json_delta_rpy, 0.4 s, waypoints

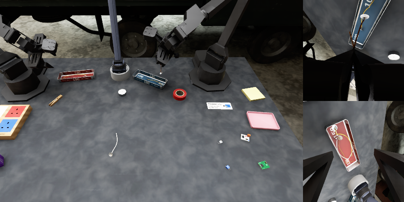R 34 -295 132, -47 24 -85, -86 12 50, 60. L 92 187 151, -44 -35 -83, 87 -38 -31, 0. Camera 774 111 614, -68 5 -73, 7 100 0

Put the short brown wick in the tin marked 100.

{"right": {"position": {"x": -0.2, "y": -0.1, "z": -0.7}, "rotation": {"roll": -0.2, "pitch": 0.1, "yaw": 0.0}, "grip": 0.90}, "left": {"position": {"x": 2.6, "y": -9.1, "z": -17.3}, "rotation": {"roll": -0.2, "pitch": -0.2, "yaw": 0.5}}}
